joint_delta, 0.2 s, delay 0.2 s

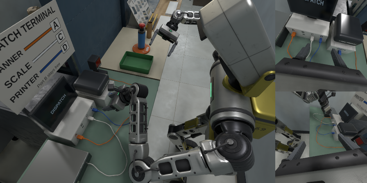R joints 54 99 -50 113 -27 64 -100, 362 -281 266, 22 84 -49, 91 0 42, 110. L joints 57 22 -56 111 20 -98 -120, 535 75 163, 73 1 -68, 1 -100 0, 70. Torso joints 372. Base. Camera 279 437 778, 18 -60 -78, -96 -29 0

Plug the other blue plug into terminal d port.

done
